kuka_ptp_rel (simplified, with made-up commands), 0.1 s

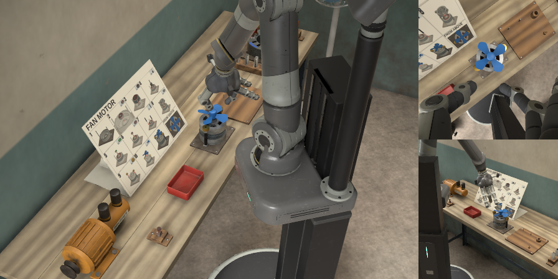R joints 58 2 -20 144 -12 22 92, 130 -374 231, 1 -27 -96, -98 -17 4, 44, tips 0 -35 176, 30 124 157, 0 33 178, -30 125 157. Torso joints 829. Base. Camera 516 1067 1442, -17 -71 -68, -97 24 -1

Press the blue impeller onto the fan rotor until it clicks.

PTP_REL {A1 -0.03, A2 -0.11, A3 0.05, A4 0.02, A5 -0.18, A6 0.11, A7 0.18}
